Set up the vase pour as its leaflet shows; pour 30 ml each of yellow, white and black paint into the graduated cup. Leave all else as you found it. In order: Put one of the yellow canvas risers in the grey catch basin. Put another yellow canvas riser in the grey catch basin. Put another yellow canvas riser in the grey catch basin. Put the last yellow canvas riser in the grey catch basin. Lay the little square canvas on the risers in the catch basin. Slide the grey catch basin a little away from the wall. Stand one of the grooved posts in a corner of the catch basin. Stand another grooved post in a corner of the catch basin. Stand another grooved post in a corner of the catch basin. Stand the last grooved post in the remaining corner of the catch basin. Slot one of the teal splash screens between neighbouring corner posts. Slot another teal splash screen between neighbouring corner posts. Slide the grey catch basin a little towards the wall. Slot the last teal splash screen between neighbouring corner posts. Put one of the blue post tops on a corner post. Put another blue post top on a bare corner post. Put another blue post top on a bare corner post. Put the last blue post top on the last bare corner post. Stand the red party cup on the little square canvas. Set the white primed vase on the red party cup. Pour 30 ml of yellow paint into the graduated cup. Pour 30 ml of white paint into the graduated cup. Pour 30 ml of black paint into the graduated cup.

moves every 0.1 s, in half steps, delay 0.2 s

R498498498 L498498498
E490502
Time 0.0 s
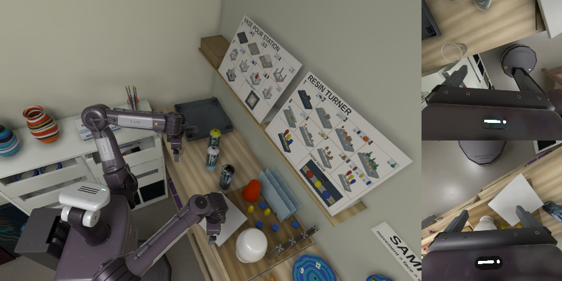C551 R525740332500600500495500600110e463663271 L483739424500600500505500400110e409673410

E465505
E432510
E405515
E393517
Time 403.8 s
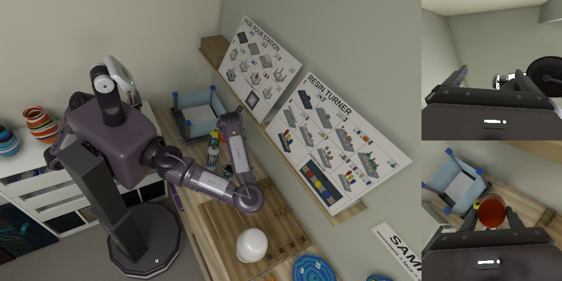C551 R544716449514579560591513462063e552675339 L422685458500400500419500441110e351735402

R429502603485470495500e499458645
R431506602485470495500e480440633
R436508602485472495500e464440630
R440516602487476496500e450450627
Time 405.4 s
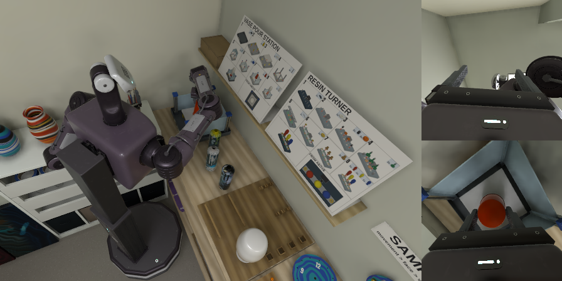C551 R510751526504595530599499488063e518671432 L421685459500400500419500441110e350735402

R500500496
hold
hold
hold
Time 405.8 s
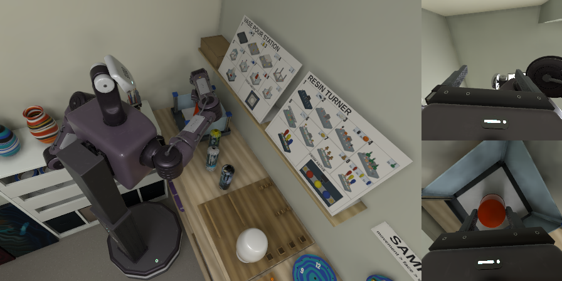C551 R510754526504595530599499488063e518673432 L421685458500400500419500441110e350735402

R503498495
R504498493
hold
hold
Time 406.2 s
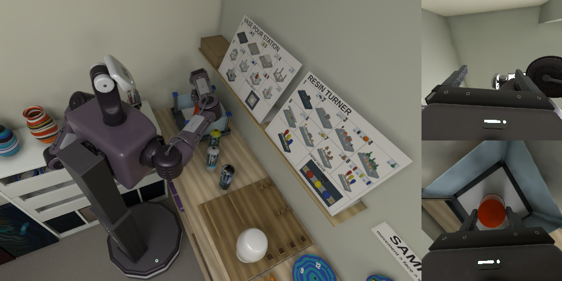C551 R510754526504595530599499488063e518673432 L421685458500400500419500441110e350735402

hold
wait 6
R502502496
R502506496499502502500
R502508496
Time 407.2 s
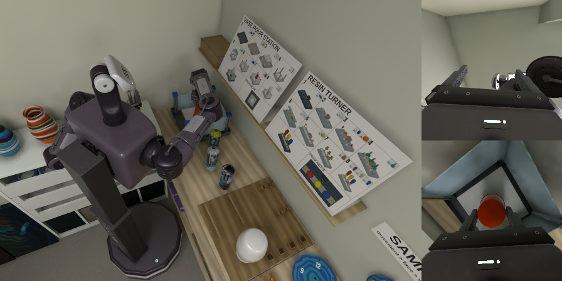C551 R510754525504595530599499488063e518673432 L421685458500400500419500441110e350735402

R504508497
R504506497502500501500
R501502498
hold
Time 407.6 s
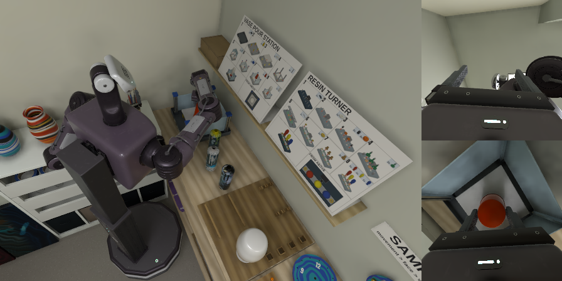C551 R511756525504595530599500487063e518674433 L421685458500400500419500441110e350735402

hold
R500498496500500500516
hold
hold
hold
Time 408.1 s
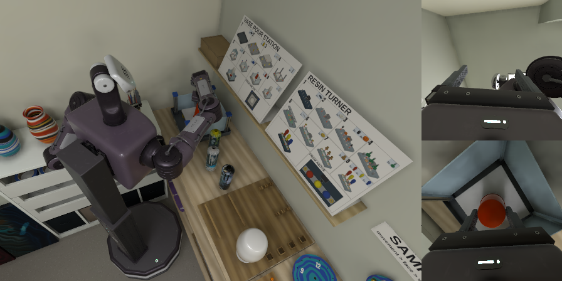C551 R511756526503595530599501487064e518675432 L421685458500400500419500441110e350735402

hold
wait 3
R499474497
R498448495502502501524
R496434482508512506500
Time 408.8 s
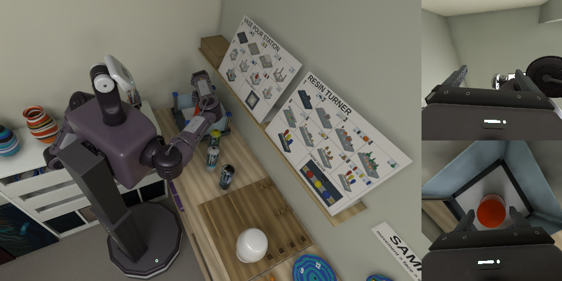C551 R511756526503595530599501487080e518674432 L421685458500400500419500441110e350735402

R491434469515524514500
R487440458521534521500
R485450450524540528500
R481454448527542531500
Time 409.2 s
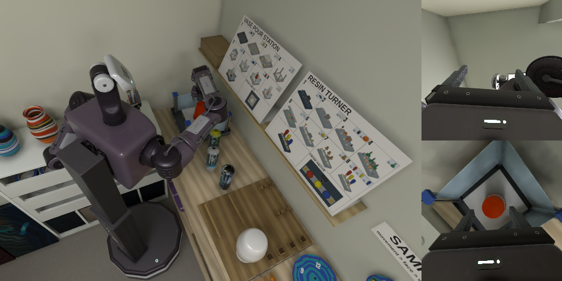C551 R510744523502593536597507478080e527669426 L421685459500400500419500441110e350735402

R480456450526542533500e563514424
R482460455521536530500e546512434
R484466461516528526500 Le504500500
R487476471513520520500
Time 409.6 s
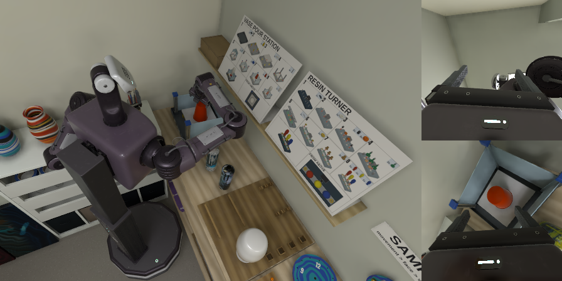C551 R506733512496584554581534453104e544671409 L421685458500400500419500441110e350736402

R491486482509514513500
R496494491503506508500
hold
R498500499500500500500
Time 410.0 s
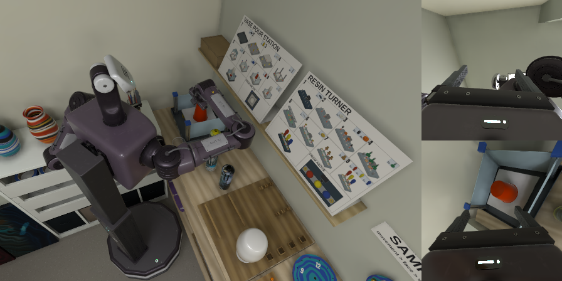C551 R504727506493577563565551444104e549674400 L421685458500400500419500441110e350735402

hold
hold
hold
R499498497
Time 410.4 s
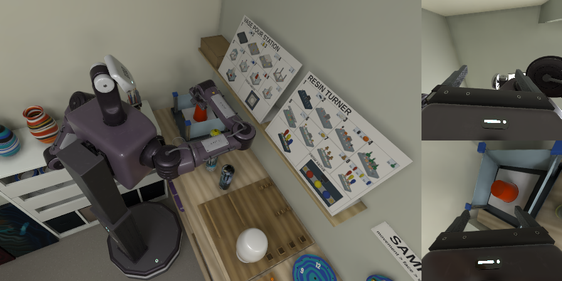C551 R504727506493577563564552444104e550674399 L421685458500400500419500441110e350735402

B499499497
B496497489
B492494477
B487492464
B482489453
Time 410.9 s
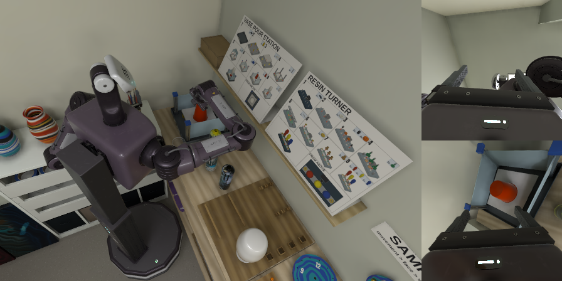C551 R505728504494577563564552443104e550674397 L422685458500400500418500442110e350735402

B479487444
B477485437
B475484431
B473484427
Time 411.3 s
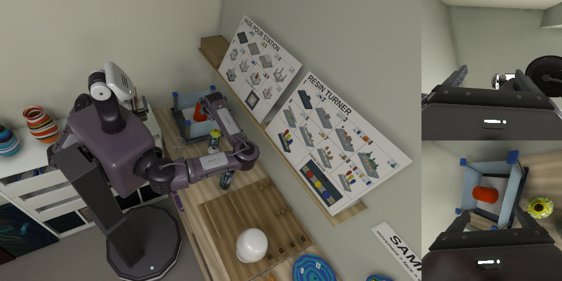C551 R520727483502577564555552435104e550674371 L431685449500400500411500454110e353735404

B472484425
B472483425
B473483428
B475485432
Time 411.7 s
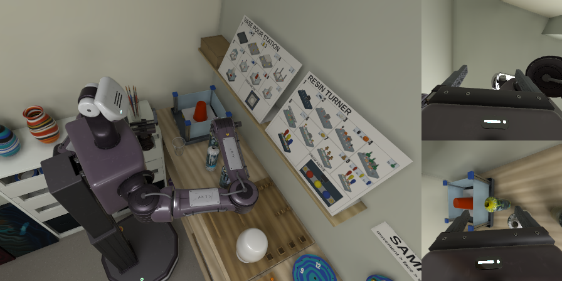C551 R539727446516577562539552424104e542674330 L445685432500400500403500475110e357735406

B477486438
B480488446
B484490456
B488492466
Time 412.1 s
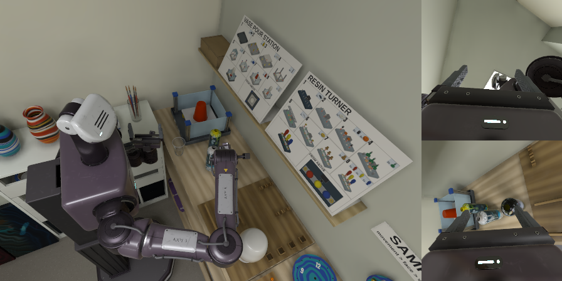C551 R548727407529577557523552418104e527674293 L452685413500400500400500496110e362735406

B492494478
B496498490
hold
hold
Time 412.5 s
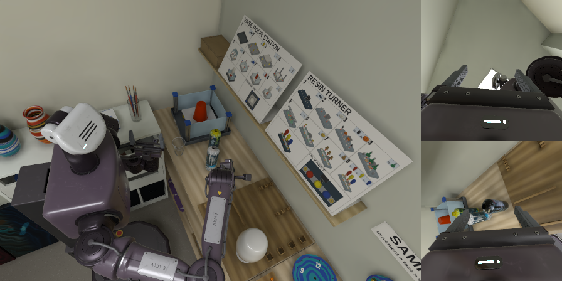C551 R549727386535577554514552416104e516674276 L455685403500400500400500507110e365736406

hold
hold
hold
hold
